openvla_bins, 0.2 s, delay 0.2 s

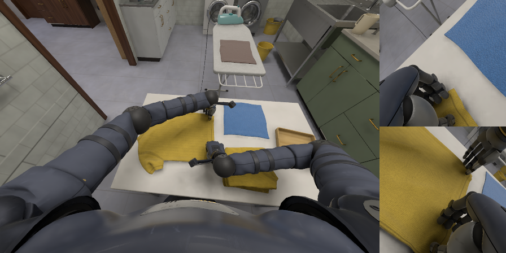R 97 141 637, 0 52 85, -1 -85 52, 30, tips 15 25 125, 21 69 125, 4 69 125, -13 70 122, -28 71 110. L 124 -61 759, -1 68 74, -23 72 -66, 26, tips 15 -27 124, 21 -68 125, 4 -68 125, -13 -68 122, -28 -70 109. Base. Head 0 57. Camera 631, 0 -54 -84

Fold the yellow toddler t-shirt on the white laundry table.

128 128 129 128 129 129 79 128 128 128 128 128 128 128 128 128 128 128 128 128 128 128 128 128 128 128 128 128 68 128 128 128 128 128 128 128 128 128 128 128 128 128 128 128 128 128 128 128 128
